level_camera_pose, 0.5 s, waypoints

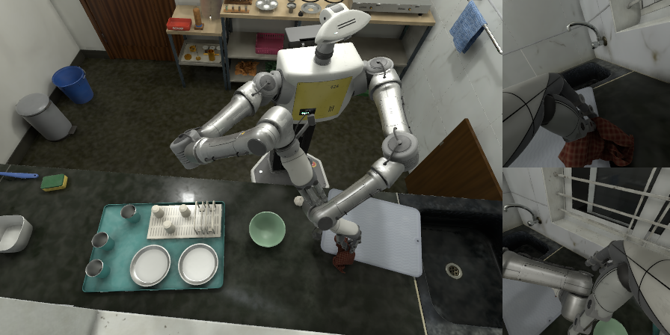R 185 720 382, 45 88 16, 21 7 -98, 104, tips 9 -10 133, 25 112 135, 7 113 135, -11 113 131. L 362 1042 268, 24 91 -35, -95 29 12, 0, tips 17 -42 134, 26 -57 136, 4 -53 136, -11 -51 129. Base. Camera 1137, -1 86 52, 100 1 0
R546680346545588516521507402104t500500500i500500500m500500500r500500500 L591760317524591465405529512000t500500500i500500500m500500500r500500500 B500500500

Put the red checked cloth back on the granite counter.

R546680345545588516521507402104 L589759278486589456413510548000t504465482i493525488m502513493
